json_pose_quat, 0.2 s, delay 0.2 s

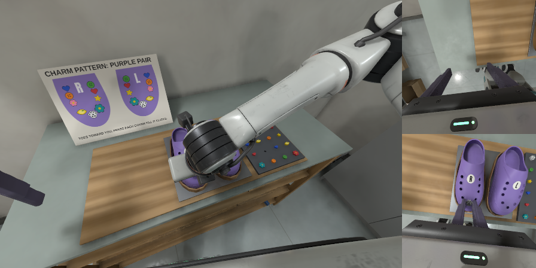R 357 -19 918, 34 7 -94, 21 -98 0, 20. L 270 368 1022, 0 0 -100, 22 -98 0, 110. Base. Head -7 49. Camera 146 -10 1334, 65 -8 -76, -12 -99 0
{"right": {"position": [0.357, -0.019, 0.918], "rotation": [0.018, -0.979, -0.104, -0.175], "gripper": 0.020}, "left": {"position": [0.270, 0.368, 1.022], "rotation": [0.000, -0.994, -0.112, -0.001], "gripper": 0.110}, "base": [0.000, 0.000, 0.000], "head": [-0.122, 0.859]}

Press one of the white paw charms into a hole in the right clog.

{"right": {"position": [0.358, -0.019, 0.915], "rotation": [0.019, -0.979, -0.105, -0.174], "gripper": 0.010}, "left": {"position": [0.271, 0.368, 1.022], "rotation": [0.000, -0.994, -0.112, 0.000]}, "head": [-0.123, 0.859]}
